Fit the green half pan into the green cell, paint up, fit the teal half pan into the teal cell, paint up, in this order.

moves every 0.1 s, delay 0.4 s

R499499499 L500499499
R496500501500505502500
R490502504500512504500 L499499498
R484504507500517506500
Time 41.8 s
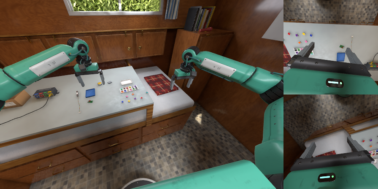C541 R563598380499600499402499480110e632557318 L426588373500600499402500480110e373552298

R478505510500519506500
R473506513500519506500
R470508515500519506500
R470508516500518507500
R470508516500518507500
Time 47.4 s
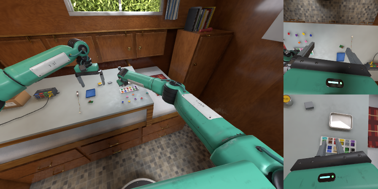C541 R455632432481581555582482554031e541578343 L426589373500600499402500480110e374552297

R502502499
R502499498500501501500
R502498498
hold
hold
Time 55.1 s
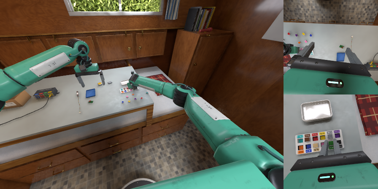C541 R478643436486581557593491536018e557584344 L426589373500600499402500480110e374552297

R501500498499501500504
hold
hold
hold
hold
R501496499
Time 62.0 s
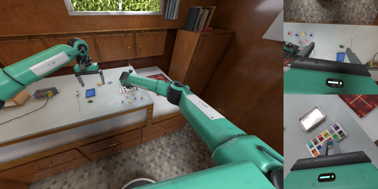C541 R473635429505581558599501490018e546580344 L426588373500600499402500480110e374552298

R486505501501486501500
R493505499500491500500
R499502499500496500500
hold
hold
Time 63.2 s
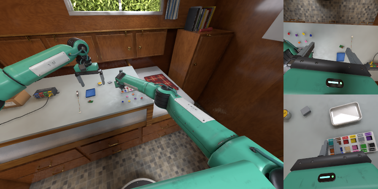C541 R450639433478581554594502535018e531582339 L426588373500600499402500480110e374552298

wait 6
R502502497500499500500
R502505496
R502505497500500499500
R501502498501500498500
R501501498501500497500
R501501498501500497500
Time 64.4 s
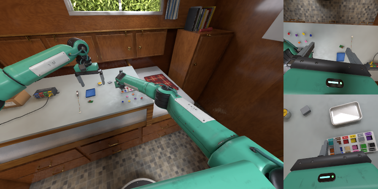C541 R450640432477581554593502536018e531582340 L426588373500600499402500480110e374552298

R501500498501500497500
R501500498501500497500
hold
hold
hold
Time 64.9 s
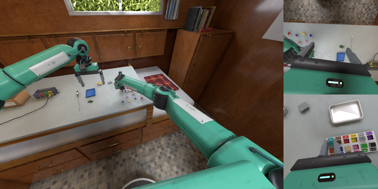C541 R450642432481581555593498536018e529583339 L426588373500600499402500480110e374552298

R502499498501500499500
R501500498501500498500
hold
hold
hold
hold
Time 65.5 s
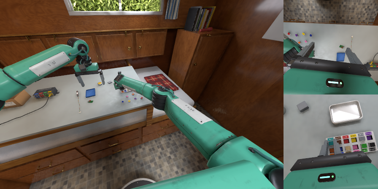C541 R450642432483581556593495536018e527583338 L426588373500600499402500480110e374552298

R503499498
R502498498500500500510
R502498498500500500504
hold
R502495498
R502492498
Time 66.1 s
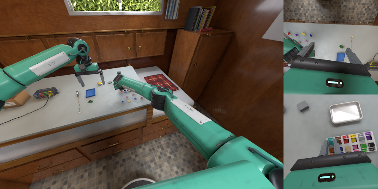C541 R450642432484581556593493536018e526582338 L426588373500600499402500480110e374552298

R502487498
R503482498500500500528
R509474496
R517468493
R522465492
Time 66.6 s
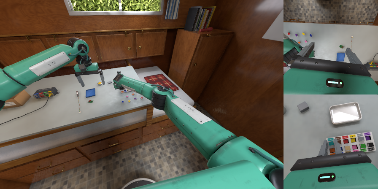C541 R450641432484581556593493536022e527582338 L426588373500600499402500481110e374552298

R522467492
R517473493
R511481495
R505490497
hold
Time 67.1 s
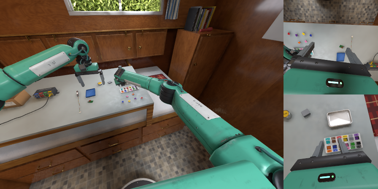C541 R455628430484581557593493536050e539576343 L426588373500600499402500480110e374552298

hold
hold
hold
hold
hold
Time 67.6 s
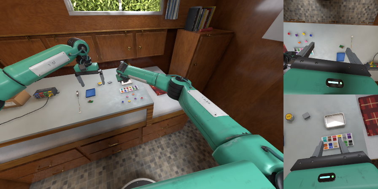C541 R460619428484581556593493536050e547572345 L426588373500600499402500480110e374552298

R501499500
hold
hold
hold
hold
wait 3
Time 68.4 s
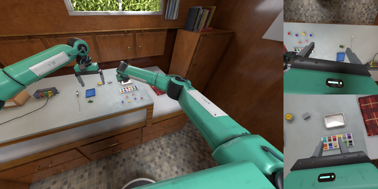C541 R460619429484581556593493536050e546572345 L426588373500600499402500480110e374552298

hold
hold
hold
hold
hold
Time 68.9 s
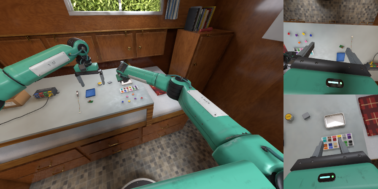C541 R460619429484581556593493536050e546572345 L426588373500600499402500480110e374552298

done
